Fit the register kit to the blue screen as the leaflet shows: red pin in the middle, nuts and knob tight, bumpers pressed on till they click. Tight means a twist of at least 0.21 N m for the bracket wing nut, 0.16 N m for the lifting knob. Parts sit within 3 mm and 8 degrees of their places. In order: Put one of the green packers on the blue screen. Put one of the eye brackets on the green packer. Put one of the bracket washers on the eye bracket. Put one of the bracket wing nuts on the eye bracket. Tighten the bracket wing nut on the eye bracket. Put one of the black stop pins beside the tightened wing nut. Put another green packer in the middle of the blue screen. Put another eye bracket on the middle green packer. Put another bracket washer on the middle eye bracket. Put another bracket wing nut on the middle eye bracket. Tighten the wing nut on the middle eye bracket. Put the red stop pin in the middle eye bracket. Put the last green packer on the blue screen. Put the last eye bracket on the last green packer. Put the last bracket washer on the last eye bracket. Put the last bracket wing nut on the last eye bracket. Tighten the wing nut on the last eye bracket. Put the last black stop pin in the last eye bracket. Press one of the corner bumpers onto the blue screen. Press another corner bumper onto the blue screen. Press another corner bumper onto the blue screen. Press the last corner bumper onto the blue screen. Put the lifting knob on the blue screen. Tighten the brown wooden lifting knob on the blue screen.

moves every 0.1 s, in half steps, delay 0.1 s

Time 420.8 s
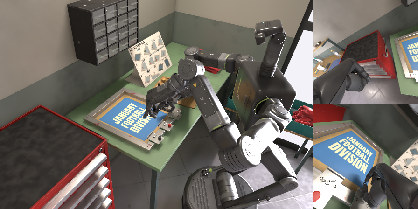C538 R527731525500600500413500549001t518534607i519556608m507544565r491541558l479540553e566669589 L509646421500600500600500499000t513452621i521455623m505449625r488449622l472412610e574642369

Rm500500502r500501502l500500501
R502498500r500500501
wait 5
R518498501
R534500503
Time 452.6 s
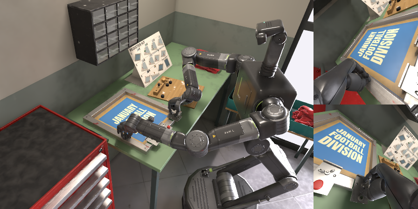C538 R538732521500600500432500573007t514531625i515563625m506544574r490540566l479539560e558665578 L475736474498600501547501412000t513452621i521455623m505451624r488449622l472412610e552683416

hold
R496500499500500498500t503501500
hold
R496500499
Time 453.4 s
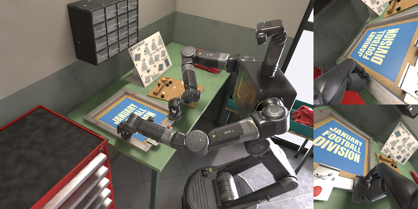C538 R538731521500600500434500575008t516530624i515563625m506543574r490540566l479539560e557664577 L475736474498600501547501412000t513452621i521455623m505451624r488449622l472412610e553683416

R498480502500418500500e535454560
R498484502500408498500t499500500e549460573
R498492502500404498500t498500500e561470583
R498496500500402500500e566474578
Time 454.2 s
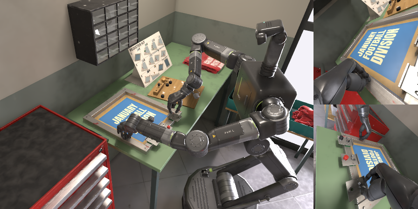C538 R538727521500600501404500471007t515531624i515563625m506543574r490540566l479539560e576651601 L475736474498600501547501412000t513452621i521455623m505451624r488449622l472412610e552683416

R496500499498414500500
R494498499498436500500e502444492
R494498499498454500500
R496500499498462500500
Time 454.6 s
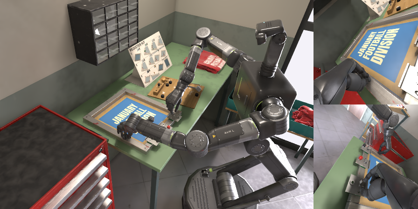C538 R538727521500600501435501424007t515531624i515563625m506543574r490540566l479539560e580642603 L475736474498600500547501412000t513452621i521455623m505451624r488449622l472412610e552683416

R496502499500462500500
R494500501500460500500e489482484
R492500498500458500500e502536513
R496502499500454498500e508576530
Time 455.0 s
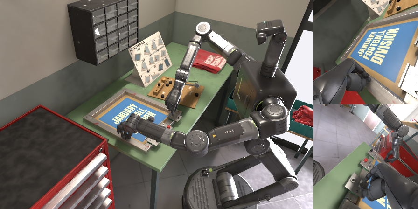C538 R538727521499600500456500410007t515531624i515563625m506543574r490540566l479539560e577634599 L475736474498600501547501412000t513452621i521455623m505451624r488449622l472412610e553683416

R498500500500452498500
R498500502500444500500e497568507
R498500500500426500500
R498502500500410500500
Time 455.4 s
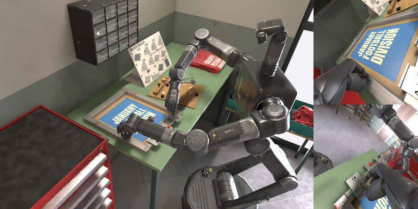C538 R538727521500600501486501401007t515531624i515563625m506543574r490540566l479539560e578646602 L475736474498600500547501412000t513452621i521455623m505451624r488449622l472412610e553683416

R496502497498404500500e453530458
R496502497498402500500 L505536495
R496500497500402500500
R496504499502410498500e449510439
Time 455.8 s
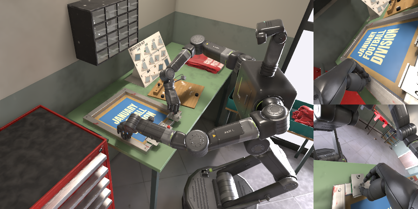C538 R538727521499600500545500411007t515531624i515563625m506544574r490540566l479539560e570654596 L475736474498600500547501412000t513452621i521455623m505451624r488449622l472412610e553683416

R496512499502426498500
R496520499502452498500
R498526500500484500500
R496522501500520500500e508504512
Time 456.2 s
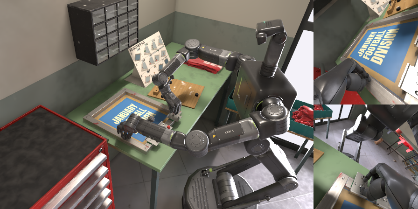C538 R538729521500600500582500443007t515531624i515563625m506544574r490540566l479539560e562656586 L475736474498600501547501412000t513452621i521455623m505451624r488449622l472412610e553683416

R498514502500556500500e527498538
R498504502500582500500e542492555
R498500500500594500500
R498500500500594500500
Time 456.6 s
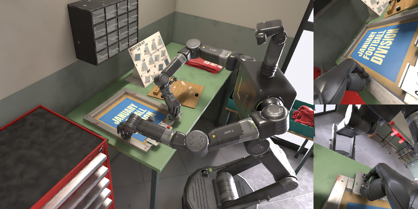C538 R538732521500600500563500422007t515531624i515563625m506544574r490540566l479539560e566657591 L475736474499600501547501412000t513452621i521455623m505451624r488449622l472412610e553683416

R498500500500594500500e553476553
R498500500500592500500
R496500499500584500500
R496500499500578500500e518450512
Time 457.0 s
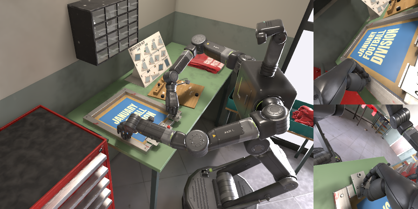C538 R538732521500600501507501400008t514531624i515563626m506544574r490540566l479539560e575653601 L475736474498600501547501412000t513452621i521455623m505451624r488449622l472412610e553683416

R496500499500568500500t502500501i500499500
R496500499498558500500t501500500e506464499 Le506516503
R496500497498550500500e512504511 Le504506503
R498500500500552500500
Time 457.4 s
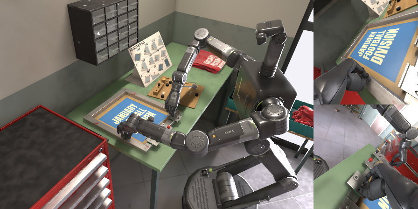C538 R538732521500600501462501407008t515530625i515563626m506544574r490540566l479539560e578644602 L475736474498600501547501412000t513452621i521455623m505451624r488449622l472412610e552683416

R498500500500562500500t500501500
R496500499500570500500
R494500499500580500500i500498499
R492500500500586500500t501502500
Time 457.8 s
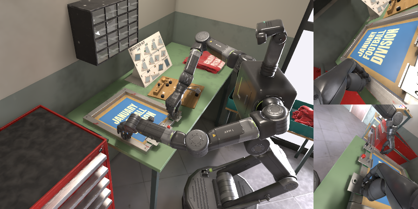C538 R538732521501600500430500429009t514530625i515564626m506544574r490540566l479539560e581652605 L475736474498600501547501412000t513452621i521455623m505451624r488449622l472412610e552682416

R494500501500592500500e467542471
R494500499500594500500
R496500499502596500500t500500499i499498500
R496500499502596500500e434532430
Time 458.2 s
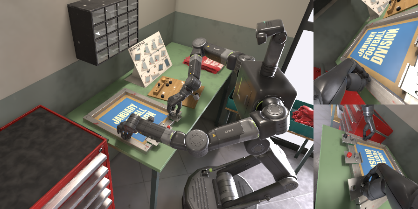C538 R538732521501600499402500480007t515531625i516563625m506544574r490540566l479539560e576661601 L475736474498600501547501412000t513452621i521455623m505451624r488449622l472412610e552682416

R496500501502594500500
R496500501502594500500
R498502502502594498500e450526423
R498502500502592498500t500501501i499500500e448494421
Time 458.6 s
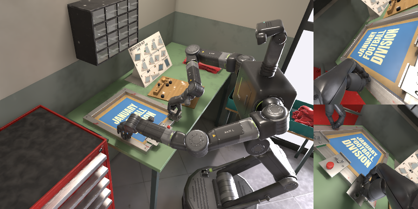C538 R538732521500600499409500541007t515530624i515561625m506543574r490540566l479539560e565668588 L475736474498600501547501412000t513452621i521455623m505451624r488449622l472412610e552682416

R498500500502572498500e459476439
R498500500502540500500
Rt501500500i499500499
Ri499500499
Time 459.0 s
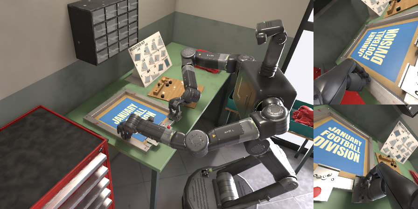C538 R538731521500600500438500578007t514531625i515562626m506543574r490540566l479539560e557666577 L475736474498600501547501412000t513452621i521455623m505451624r488449622l472412610e552682416

hold
R498500502500496498500i499501500
R498494502500482498500
R498488502500466500500
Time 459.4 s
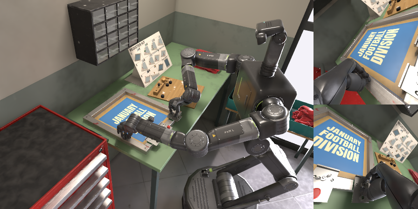C538 R538732521500600500438500578007t515531625i515562625m506544574r490540566l479539560e557666577 L475736474498600501547501412000t513452621i521455623m505451624r488449622l472412610e552682416

R496482499500442500500e518464542
R496480499498426500500e530458555
R496482499498412500500e544456570
R498488500500406500500i500500501e554460578
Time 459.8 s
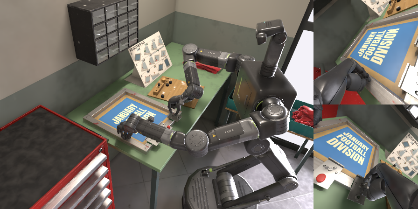C538 R538729521500600500416500554007t515531625i515562625m506544574r490540566l479539560e561660583 L475736474498600501547501412000t513452621i521455623m505451624r488449622l472412610e552682416

R498494500500402500500
R498498500500402500500
R496500501498402500500
R496500499498402500500e561472553
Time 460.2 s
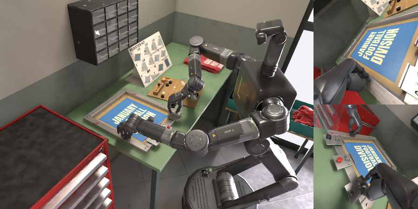C538 R538727521500600501400500493007t515531625i515563626m506543574r490540566l479539560e572654597 L475736474498600501547501412000t513452621i521455623m505451624r488449622l472412610e552682416

R496500499498404500500
R496500499498410500500e522448512
R494500499498428500500
R494498499498444500500
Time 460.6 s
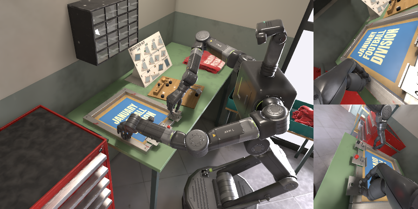C538 R538727521500600501424501436007t515531625i515563626m506543574r490540566l479539560e580648605 L475736474498600501547501412000t513452621i521455623m505451624r488449622l472412610e552682416

R496500499498454498500e485440475
R494500501500458500500
R492500500502458500500e489478486
R494500499502454500500e500530508
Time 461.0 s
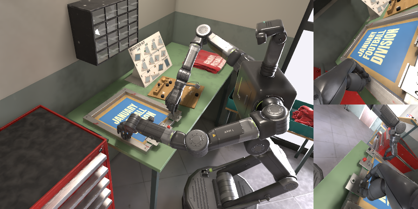C538 R538727521500600500450500414007t515531625i515563626m506543574r490540566l479539560e578637601 L475736474498600501547501412000t513452621i521455623m505451624r488449622l472412610e552682416

R496500497500450498500e506566522 Le503514505
R498500500498448498500e503574517
R498500500498438500500e495572505
R498504500500422500500
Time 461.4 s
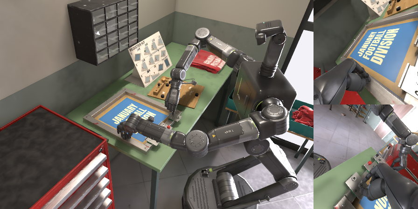C538 R538727521500600501479501402007t515531625i515563626m506543574r490540566l479539560e579645603 L475736474498600500547501412000t513452621i521455623m505451624r488449622l472412610e552683416

R496500499500410500500i500500499
R496502497500404500500
R496502497500402500500e444518444
R496500497500402498500
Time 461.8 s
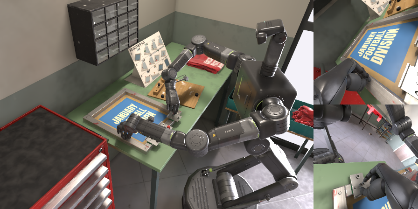C538 R538727521499600500533500406007t515531625i515562625m506544574r490540566l479539560e573655599 L475736474498600501547501412000t513452621i521455623m505451624r488449622l472412610e552682416

R496504499500412498500
R498512500500428498500e458508445
R498522500502458500500
R498526500502490500500
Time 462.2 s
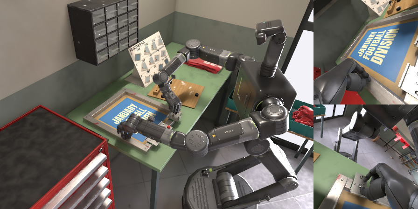C538 R538728521500600499579499439007t515531625i515562625m506544574r490540566l479539560e563657588 L475736474498600501547501412000t513452621i521455623m505451624r488449622l472412610e552683416

R496522499502530500500
R496512501500564500500
R498504502500584500500e546494558
R498500502500592500500
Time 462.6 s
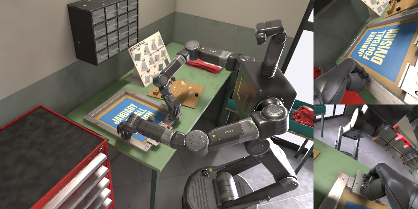C538 R538732521500600500572500430007t515531625i515562625m506544574r490540566l479539560e565659589 L475736474498600501547501412000t513452621i521455623m505451624r488449622l472412610e552683416

R498500500500594500500
R498500500498594500500e551476551
R498498500498588502500
R496498499500582502500
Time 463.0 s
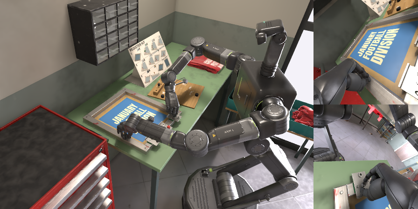C538 R538732521500600501518501402008t514530625i516563625m506544574r490540566l479539560e574656600 L475736474498600501547501412000t513452621i521455623m505451624r488449622l472412610e552682416

R496500499500576500500t501501499
R494500497500566500500e506450501
R496500499498556500500i499499500
R496500497500552500500
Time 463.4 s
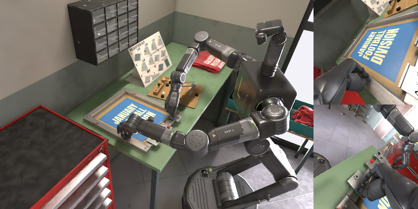C538 R538732521500600501468500405008t515531624i516563625m506544574r490540566l479539560e579648603 L475736474498600501547501412000t513452621i521455623m505451624r488449622l472412610e552683416

R498500500500554498500t500506499i500494499m500500499r500500499l500500499
R496500499500562498500t501510498i502490497m500500497r500500497l501500497
R496500499500572500500t501507499i501494498
R496500499500582500500t501502500i501496499m500500497r500500497e496554497
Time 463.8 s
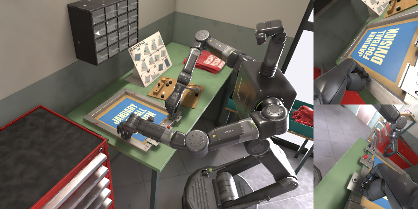C538 R538732521501600500437501422004t514533624i515562625m506544573r490540565l479539559e580649605 L475736474498600501547501412000t513452621i521455623m505451624r488449622l472412610e552683416

R496500499500588500500t501500500i500498499m500500497r500500497l500500498
R496500499500594500500m500500497e461536468
R496500499500594500500r500501498l500501498
R496500499502596500500t501500500i500498500l500501499
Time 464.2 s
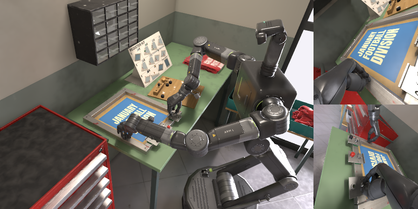C538 R538732521501600500405501468003t515534624i516561625m506544569r490540561l479539556e578658603 L475736474498600501547501412000t513452621i521455623m505451624r488449622l472412610e552682416

R496500499502596500500r500501500e436534431
R496500499502594500500t501501500i500498500
R496502501502594500500t501501500l500500501e445532424
R496502501502594498500t501501500i499500500m500500501r500500501e450522423
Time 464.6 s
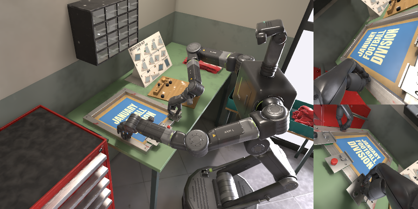C538 R538732521500600499404500529004t514533624i516560625m506544568r490541560l479540555e567665591 L475736474498600501547501412000t513452621i521455623m505451624r488449622l472412610e552682416

R498502500502594498500t501500500i499501500e449492425
R498500500502566498500m500500502r500500502l501499501e464480444
R498500502502532500500m500500502l501499502
R498500502t501500500m500500502
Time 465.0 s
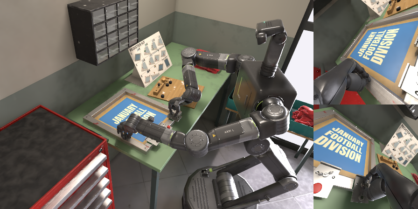C538 R538732521500600500435500576005t515533624i516561625m506544569r490541562l479540556e558666577 L475736474498600501547501412000t513452621i521455623m505451624r488449622l472412610e552682416

Ri500501500r500500501
Rt501500500m500500501l500500501
R496498499500494500500m500500501r500500501
R496494499500480500500m500500501
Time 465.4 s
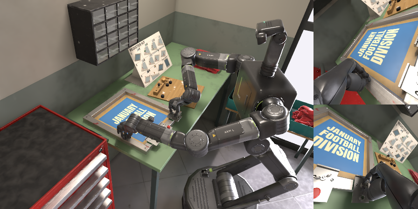C538 R538732521500600500438500579005t515532624i516562625m506543571r491541563l479539557e557665576 L475736474498600501547501412000t513452621i521455623m505451624r488449622l472412610e552682416

R496488501500462500500i500499500
R496482501500440498500t500501500e520462543
R498480500498422498500t500499500i500501500m500500502r499500502l500500502e533458559
R498484500498410500500e547456574
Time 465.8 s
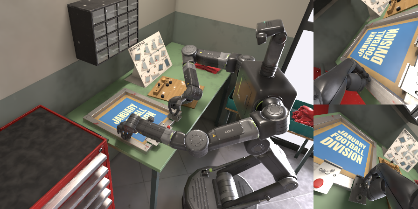C538 R538730521500600500422500563005t515532624i516562625m507543572r490541564l479539558e559662581 L475736474498600501547501412000t513452621i521455623m505451624r488449622l472412610e552682416

R498490500500404500500e556464578
R498494500500402500500r500499501e566472580
R498498500500402500500
R498500502498402500500e569474564
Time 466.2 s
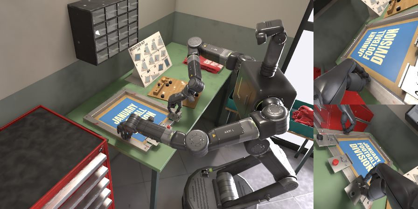C538 R538727521500600501400500506007t515531624i516563625m507543574r490541566l479539560e569654594 L475736474498600501547501412000t513452621i521455623m505451624r488449622l472412610e552682416

R496500499498402500500
R496500499498404498500
R496500499498412500500e518452510
R494500499498430500500
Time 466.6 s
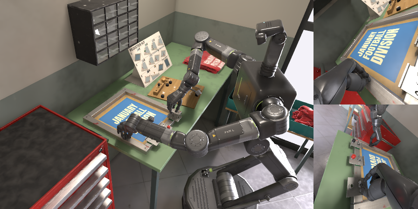C538 R538727521500600501417501445007t515531624i516563625m507543574r490540566l479539560e579649604 L475736474498600501547501412000t513452621i521455623m505451624r488449622l472412610e552683416

R494498499498446500500
R496500497498456498500
R494500499500458500500
R494500501500456500500e493496493
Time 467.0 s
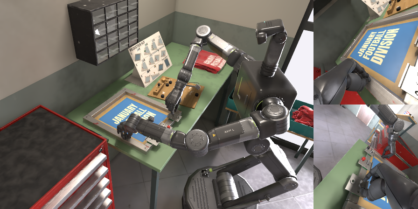C538 R538727521500600500445500416007t515531624i516563625m507543574r490540566l479539560e579639602 L475736474498600501547501412000t513452621i521455623m505451624r488449622l472412610e552682416

R494502499500454500500e503544515
R498502500498450500500e508572522
R498500500500448500500e505570517
R498500500500436500500
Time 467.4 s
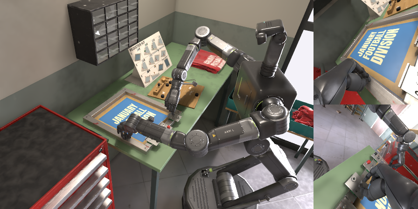C538 R538727521500600500472500404007t515531624i516563625m507543574r490540566l479539560e578643602 L475736474498600501547501412000t513452621i521455623m505451624r488449622l472412610e552682416

R496500499500420500500
R496500497500408500500
R496500497500402498500e445524449
R496500497500400498500
